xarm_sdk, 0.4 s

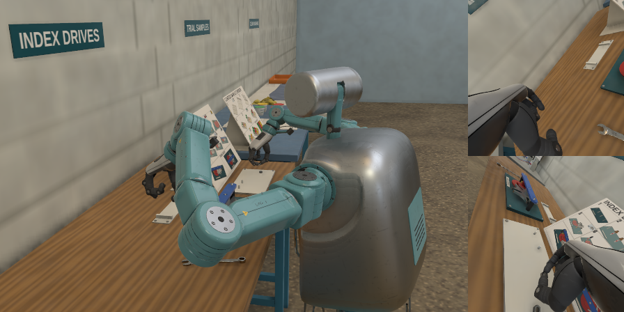R 550 -428 55, 1 0 -100, 50 87 0, 2, tips 18 33 106, 19 57 108, 7 44 64. L 414 341 203, -1 0 -100, -100 -3 1, 27, tips 16 -17 106, 16 -76 108, 6 -43 74. Base. Camera -273 1158 632, 49 -82 -29, -86 -50 -2
right.set_servo_cartesian([550.3, -428.4, 54.9, 179.9, 0.6, 149.9])
right.set_gripper_position(18)
right.move_thumb(18.1, 33.4, 106.4)
right.move_index(18.6, 57.1, 108.2)
right.move_middle(6.5, 43.7, 64.2)
left.set_servo_cartesian([413.6, 340.7, 203.4, 179.7, -0.2, -88.3])
left.set_gripper_position(243)
left.move_thumb(16.0, -17.3, 106.4)
left.move_index(16.5, -76.1, 107.8)
left.move_middle(6.0, -43.4, 73.8)
base.move(0.0, 0.0, 0.0)

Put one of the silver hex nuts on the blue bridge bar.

right.set_servo_cartesian([532.5, -339.6, 91.5, 180.0, 0.2, 147.6])
right.set_gripper_position(0)
right.move_thumb(17.8, 36.0, 104.3)
right.move_index(19.5, 52.0, 105.7)
right.move_middle(6.5, 44.7, 63.2)
left.set_servo_cartesian([413.7, 340.8, 203.3, 179.7, -0.2, -88.3])
left.set_gripper_position(244)
left.move_thumb(15.8, -17.2, 106.5)
left.move_index(16.4, -76.6, 107.7)
left.move_middle(6.0, -43.4, 73.9)
base.move(0.0, 0.1, 0.0)
